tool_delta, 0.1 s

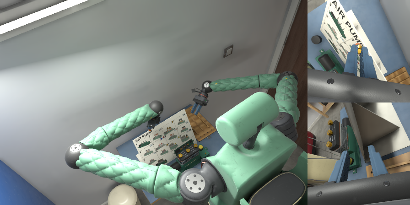R 142 1434 1085, -52 50 -69, -48 50 72, 35. L -159 1311 901, -27 96 5, 18 0 98, 7. Base. Camera 1636, -8 76 64, 99 10 0

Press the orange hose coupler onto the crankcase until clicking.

R500500500 L445501489503499487497 B500500500
